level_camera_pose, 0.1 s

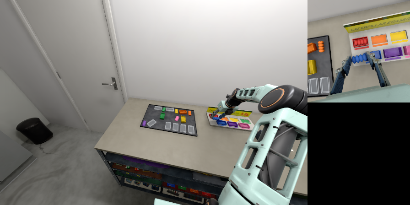R 507 583 593, 3 94 34, 100 0 -10, 56. Base. Camera 667, 0 60 80, 100 0 0
R627646398503594534600500490056 B500500500

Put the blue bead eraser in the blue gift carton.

R637647396506594534599500483053
